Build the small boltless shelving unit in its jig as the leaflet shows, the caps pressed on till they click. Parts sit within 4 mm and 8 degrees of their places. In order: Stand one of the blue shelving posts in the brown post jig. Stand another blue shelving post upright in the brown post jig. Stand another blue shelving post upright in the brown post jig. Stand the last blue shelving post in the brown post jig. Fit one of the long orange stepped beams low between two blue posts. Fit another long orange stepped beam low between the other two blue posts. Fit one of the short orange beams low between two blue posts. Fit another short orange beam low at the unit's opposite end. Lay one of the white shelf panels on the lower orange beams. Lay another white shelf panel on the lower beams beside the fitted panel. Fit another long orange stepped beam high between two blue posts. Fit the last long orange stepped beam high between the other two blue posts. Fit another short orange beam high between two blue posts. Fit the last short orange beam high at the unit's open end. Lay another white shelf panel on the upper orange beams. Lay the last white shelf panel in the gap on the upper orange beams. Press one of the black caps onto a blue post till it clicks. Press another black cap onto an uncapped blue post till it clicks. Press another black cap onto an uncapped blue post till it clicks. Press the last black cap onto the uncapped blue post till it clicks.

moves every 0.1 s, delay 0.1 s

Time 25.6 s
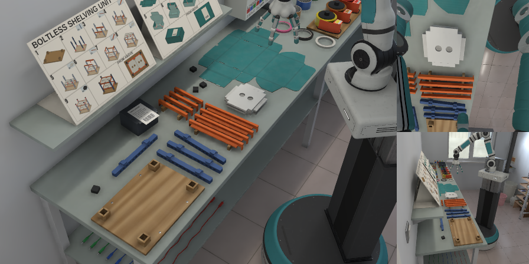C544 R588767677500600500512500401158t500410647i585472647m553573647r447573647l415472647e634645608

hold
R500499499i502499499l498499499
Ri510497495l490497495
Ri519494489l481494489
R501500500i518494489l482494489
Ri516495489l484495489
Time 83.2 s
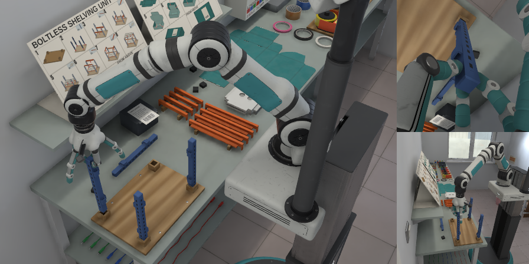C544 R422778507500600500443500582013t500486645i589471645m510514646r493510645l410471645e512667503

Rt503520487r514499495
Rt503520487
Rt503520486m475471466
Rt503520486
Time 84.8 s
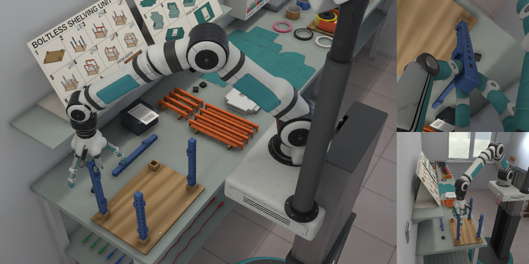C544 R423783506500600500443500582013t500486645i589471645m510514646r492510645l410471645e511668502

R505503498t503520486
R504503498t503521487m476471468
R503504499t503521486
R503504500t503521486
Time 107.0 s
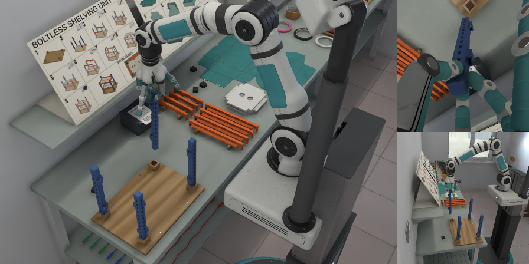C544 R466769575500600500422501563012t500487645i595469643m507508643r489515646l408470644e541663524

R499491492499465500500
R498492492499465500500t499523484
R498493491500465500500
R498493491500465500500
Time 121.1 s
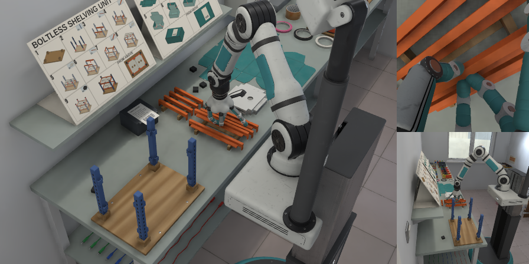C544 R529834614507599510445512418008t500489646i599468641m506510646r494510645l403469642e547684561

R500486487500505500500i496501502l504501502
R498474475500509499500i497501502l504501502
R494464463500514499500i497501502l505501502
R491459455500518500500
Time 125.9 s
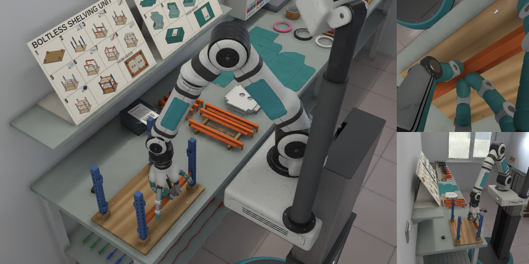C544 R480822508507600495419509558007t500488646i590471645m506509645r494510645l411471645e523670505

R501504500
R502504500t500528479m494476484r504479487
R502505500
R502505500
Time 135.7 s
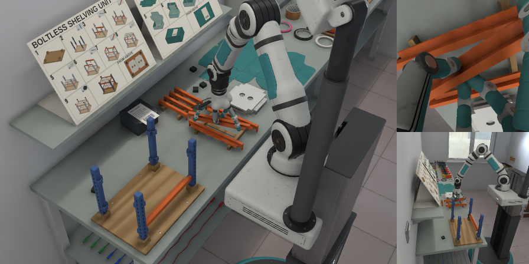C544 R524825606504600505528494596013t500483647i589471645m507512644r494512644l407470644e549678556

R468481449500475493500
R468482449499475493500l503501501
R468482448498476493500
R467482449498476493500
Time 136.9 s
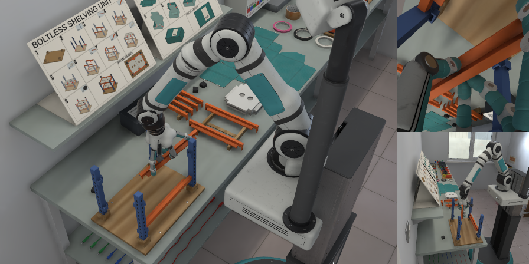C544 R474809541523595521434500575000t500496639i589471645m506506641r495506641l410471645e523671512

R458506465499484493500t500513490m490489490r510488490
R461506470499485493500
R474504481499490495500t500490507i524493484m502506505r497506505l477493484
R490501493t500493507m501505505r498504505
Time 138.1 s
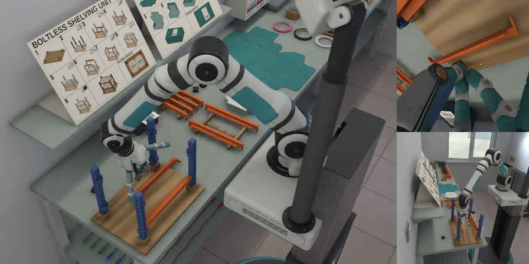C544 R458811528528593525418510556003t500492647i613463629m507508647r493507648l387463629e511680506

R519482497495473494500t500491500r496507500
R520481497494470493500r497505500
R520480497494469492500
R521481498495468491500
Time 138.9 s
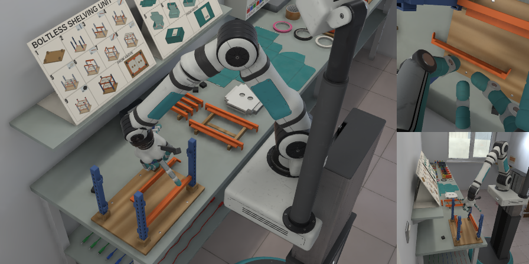C544 R474796526523591534413535465022t500481646i613463629m511516647r489515646l387463629e531664501

R514487504495469488500
R512489507494470488500
R510491510493470488500
R509492513493470487500
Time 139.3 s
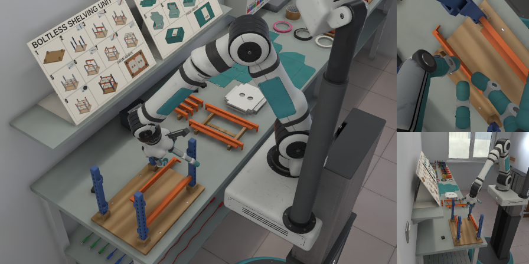C544 R479791528522590536444542429022t500481646i613463629m511516647r489515646l387463629e537661502

R508494514493470487500
R507497515493470487500
R505503514493469488500
R500511512493469489500
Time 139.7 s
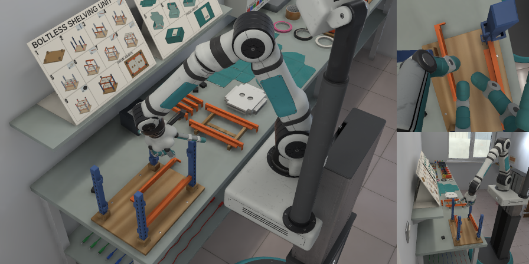C544 R481790534523590537490540409022t500481646i613463629m511516647r489515646l387463629e538661504

R494523508493469491500
R488535505493469493500
R482545502493470494500
R478550501494471496500
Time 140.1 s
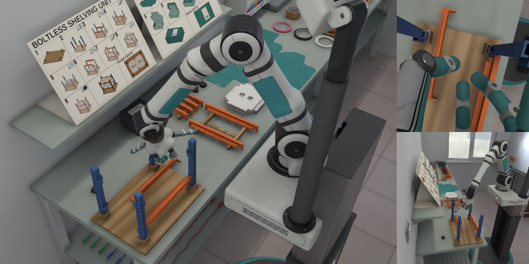C544 R476804537517591537536529411022t500481646i613463629m511516647r489515646l387463629e527667506

R477550501495472497500
R479545502495474498500
R483539504495478498500
R488533506496482500500
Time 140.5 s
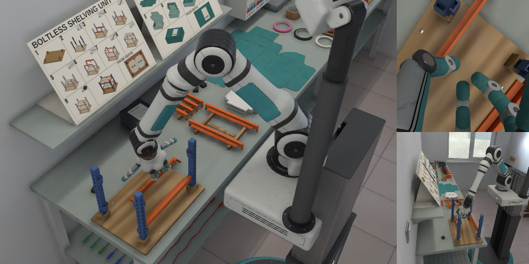C544 R467823537509593535566521427022t500481646i613463629m511516647r489515646l387463629e516676508

R492527508496486501500
R496521508496489502500
R498515508497492502500
R499509506498495502500
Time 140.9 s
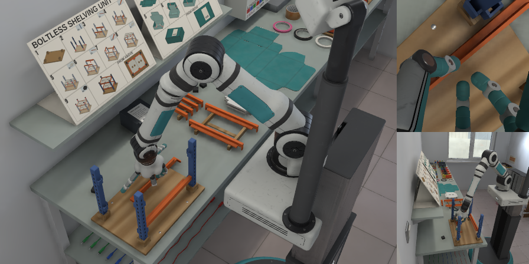C544 R463834540502595531579517441022t500481646i613463629m511516647r489515646l387463629e509684512

R500504503
hold
R501499500500500500500
hold
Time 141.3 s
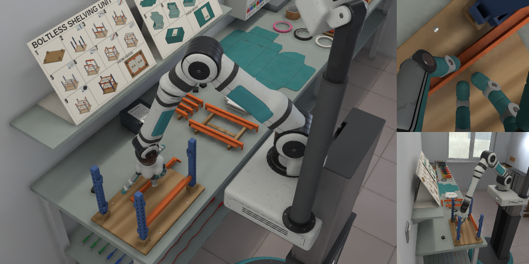C544 R463836541501595530580517443022t500481646i613463629m511516647r489515646l387463629e508685514

hold
R502499500
hold
R501504500
R501510500
R501512500
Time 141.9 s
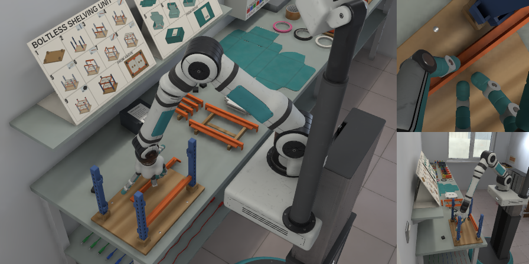C544 R463837541501595530580517443022t500481646i613463629m511516647r489515646l387463629e507687514

R501511500
R501507500
R502504500
hold
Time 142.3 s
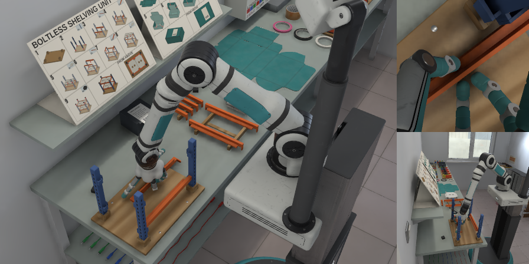C544 R463842541501595530580517443022t500481646i613463629m511516647r489515646l387463629e505690514

hold
R501499501t500501500m499499500r500499500
Rt500504500m497496500r502497500
Rt500505500m497495500r503496500
Rt500505500m497495500r503496500
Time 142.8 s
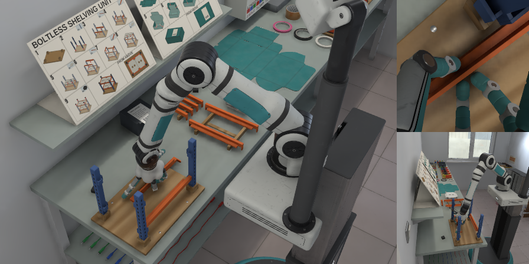C544 R463842541501595530580517443020t500482647i613463629m510515647r489515647l387463629e505690514

Rt500505500m497495500r503496500
Rt500505500m497495500r503496500
Rt500503500m496495499r503496500
Rt500500499m499499499r504495500
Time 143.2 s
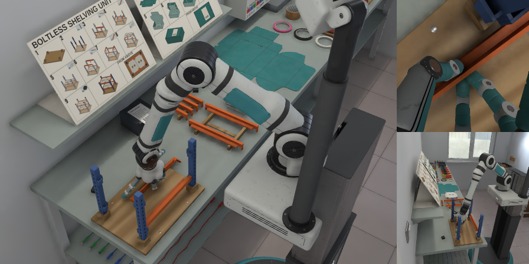C544 R463842541501595530580517443009t500488647i613463629m507510648r492510647l387463629e505690514

Rt500507496i499500501m495494496r504495497l501500501
R501500500t500507496i498501502m495494496r504495496l502501502
Rt500509496i497501503m494493495r504495495l503501503
Ri497501503m494493495r505494495l503501503
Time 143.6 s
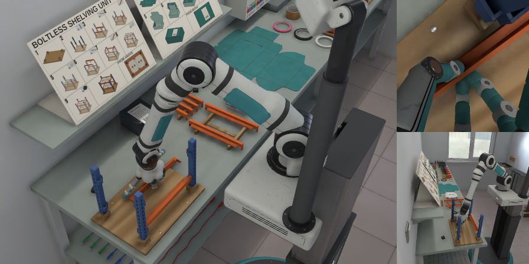C544 R463842541501595530580517443005t500489646i612464630m506508647r493508647l388464630e505690514

Rt500509496i497501503m494492495r506493495l503501503
R501497500t500509495m493491494r506493495
R501495500t500510494i498501502m493490493r506492494l502501502
R503490499
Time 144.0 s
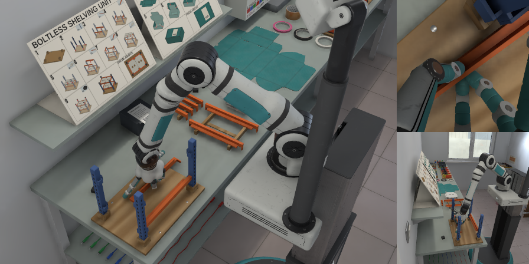C544 R463842541501595530580517443004t500490647i609465633m506508647r493508647l391465633e505689514

R505485499t500512493i498500501m492489492r508491493l502501501
R504487499i498500501m491489492l502500501
R502493499t500513492i498500501m491488491r508490493l501500501
Rt500514491i496501503m490487490r509490492l505501504
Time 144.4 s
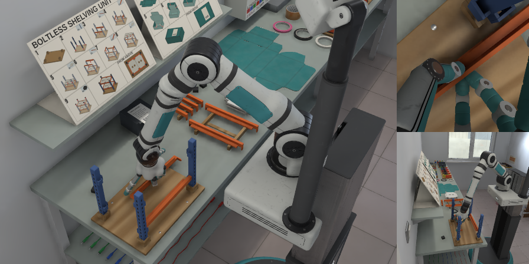C544 R464837541501595530580517443004t500490646i606465635m506508647r494508646l394466635e508686513

Rt500515491i494502504r509489492l505502504
Rm489486489r510489491l502501501
Rt500516490r510488491l500501500
R502499501t500517489i497501502m488485488r510488490l501500501
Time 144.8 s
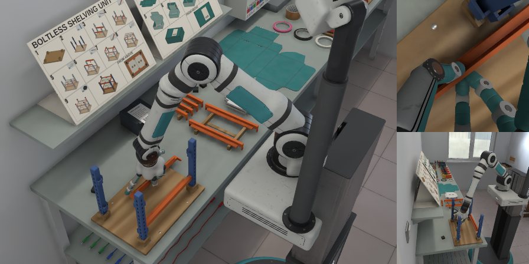C544 R464837541501595530580517443003t500491646i600467639m506508647r494508646l397467638e508686513

Rm488484487r511487489l504501503
R502499501t500518488i497501502l503501502
Rm487483486r512486489l500500499
Rt500520487i498501501m487482485r512486488l500500499
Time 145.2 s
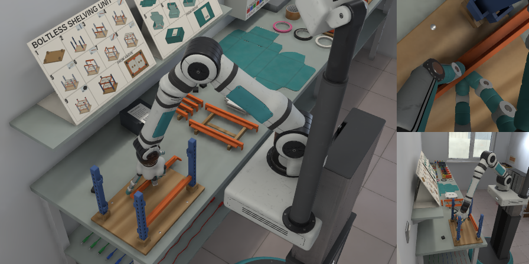C544 R464837541501595530580517443003t500491646i597468641m505507647r494508646l400468640e508686514

Rt500520486i498501501m486482485r512485488l502501501
R501494498501502501500t500521485i498501501m486481484r513485487l506502503
R501482494504508503500
R502469491507514505500t500522484i498501501m485480483r514484486l505501503
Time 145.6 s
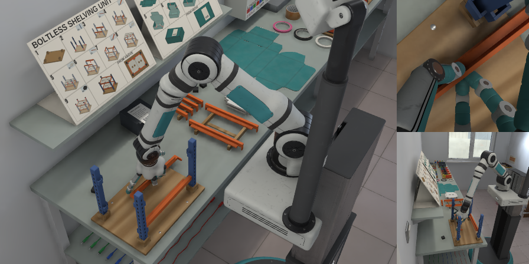C544 R464834540500595532577520439003t500491646i595469642m505507647r494508646l404469641e509684512

R507459494508520509500t500523484m485480482r514483485
R511453500507524512500t499523483i497501502m484479481l502501502
R514451506505525514500t499524482m484478480r515482484l502501501
R514451509503525515500
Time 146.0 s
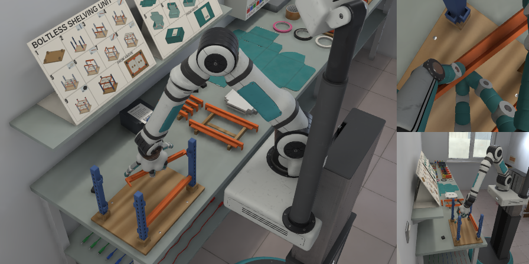C544 R466818539498591541554535423003t500491646i593470643m505507647r494508646l407470643e517674507

R515452511502525516500t499525481i498501501m483477479r515481483l502501501
R516454512501525516500
R517456512500525517500t499526480i497501501m483477478r516481482l502501501
R518459512500525517500
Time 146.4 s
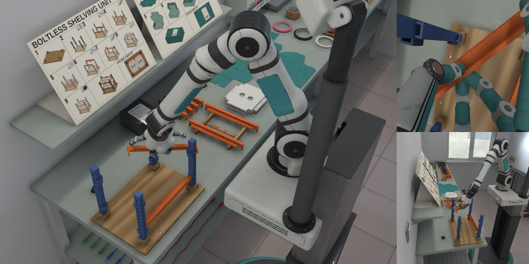C544 R473796545491589545507545411002t500491646i591471644m505507647r494508646l409471644e541659506

R519465512500524516500
R519473514499523516500
R518481517498523515500
R518488520497524514500
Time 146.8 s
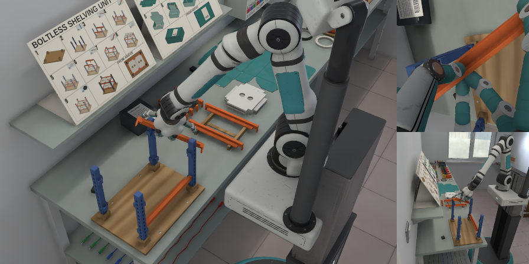C544 R480784550486587547470541414002t500491646i589471645m505507647r494508646l410471645e554655504

R519493524497525514500
R519497527496526515500
R519499529495528516500
R519500528494529516500t499525480m482477477l501500501
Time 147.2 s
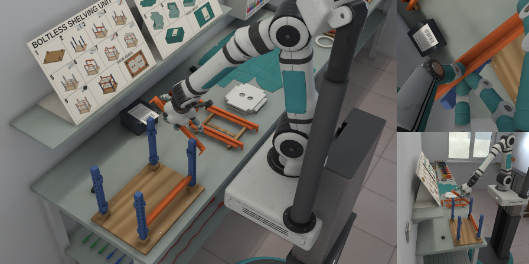C544 R488782562485587547428523435002t500491646i589471645m505507647r494508646l410471645e562654505

R519501526494529516500
R518501524493529517500
R517501522492529517500t499525481m482476477l501500500
R516501520492529516500
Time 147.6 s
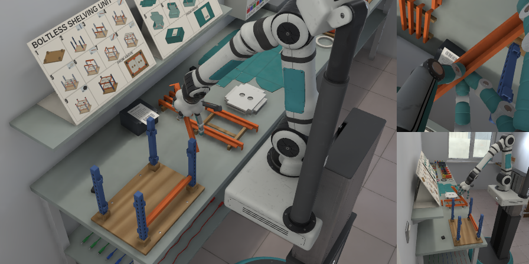C544 R495783572483588544404496471002t500491646i589471645m505507647r494508646l411471645e564653507

R516502519492530516500
R516502519491530516500
R517503519491529516500
R517503519491529516500
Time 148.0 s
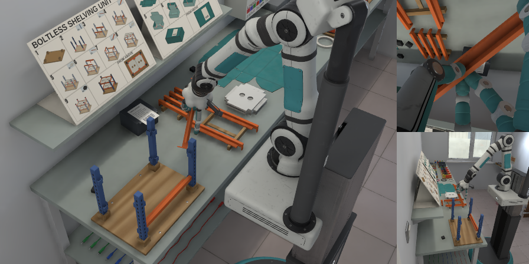C544 R501785580481589540405472516002t500491646i589471645m505507647r494508646l411471645e565653509

R517503518490529515500t499525482r516481483
R516502519489530515500t499525482
R516503519489530515500t499525482
R517504518490529515500t499525481m482476476
